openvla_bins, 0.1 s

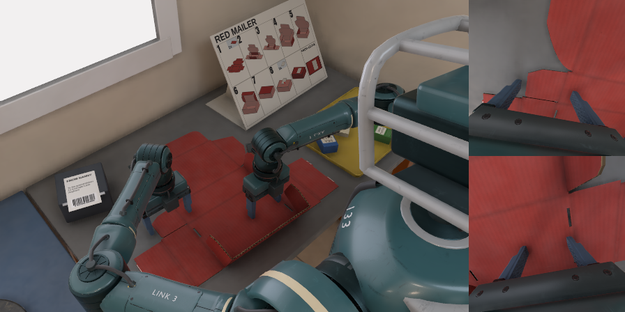R 77 125 1054, 1 72 70, 79 -43 44, 76. L -161 154 1019, 4 71 70, 79 -45 41, 97. Base. Camera 836, -1 -72 -69

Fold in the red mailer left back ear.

128 128 128 128 128 128 177 128 129 129 128 128 128 232 128 128 128
